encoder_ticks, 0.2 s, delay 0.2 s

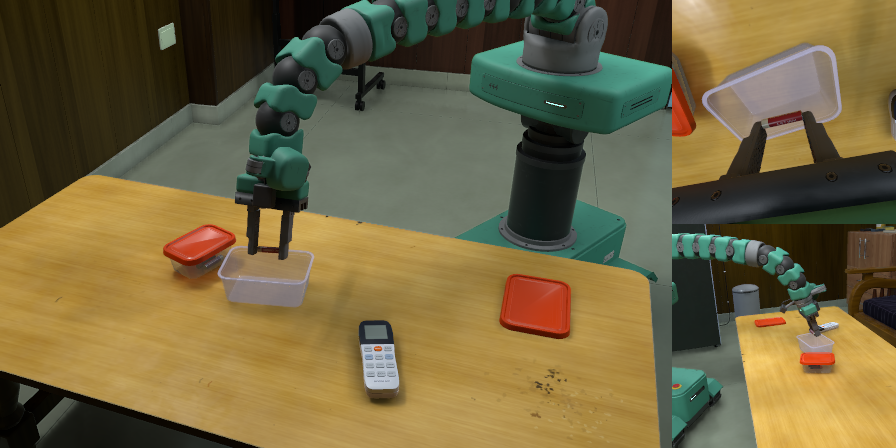R joints 3 30 1 3 12 22 -39, 853 1 89, 27 17 -95, -52 85 0, 43. Torso joints 73. Camera 1405 793 680, -58 -65 -49, -75 66 0
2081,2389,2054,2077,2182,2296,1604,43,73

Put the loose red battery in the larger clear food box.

2083,2420,2052,2056,2183,2292,1603,38,73
